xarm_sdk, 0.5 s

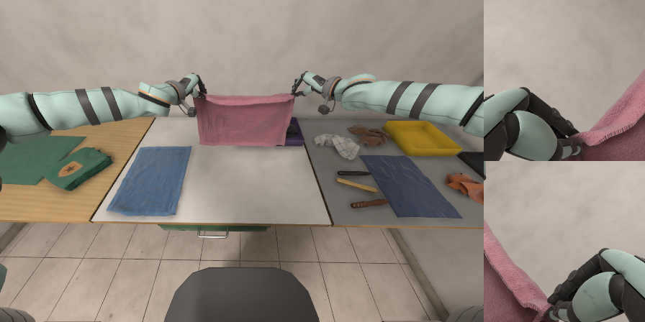R 665 -185 1170, 54 39 -75, 60 44 67, 0, tips 9 30 105, 17 37 104, 3 44 107. L 659 136 1169, 62 -24 -75, -70 27 -67, 0, tips 12 -32 105, 18 -45 106, 3 -45 106. Base. Head 0 45. Camera 107 0 1437, 66 0 -75, 0 -100 0
right.set_servo_cartesian([664.6, -185.1, 1169.8, 138.2, -0.1, 126.0])
right.set_gripper_position(0)
right.move_thumb(8.7, 30.1, 105.2)
right.move_index(17.4, 37.5, 103.6)
right.move_middle(3.3, 43.7, 106.9)
left.set_servo_cartesian([659.2, 135.8, 1168.7, -138.2, 0.0, -111.0])
left.set_gripper_position(1)
left.move_thumb(12.3, -32.1, 104.8)
left.move_index(17.9, -44.8, 106.2)
left.move_middle(3.0, -44.8, 105.9)
base.move(0.0, 0.0, 0.0)
head.move(-0.1, 45.1)

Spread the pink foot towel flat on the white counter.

right.set_servo_cartesian([695.1, -173.8, 1151.0, 137.3, -0.1, 126.1])
right.move_thumb(19.4, 73.5, 77.7)
right.move_index(15.2, 15.5, 88.7)
right.move_middle(5.3, 25.6, 96.1)
left.set_servo_cartesian([689.5, 146.3, 1150.1, -137.3, -0.3, -110.9])
left.set_gripper_position(0)
left.move_thumb(19.2, -73.5, 77.5)
left.move_index(14.9, -15.4, 88.9)
left.move_middle(4.4, -30.3, 96.9)
base.move(0.1, 0.1, 0.0)
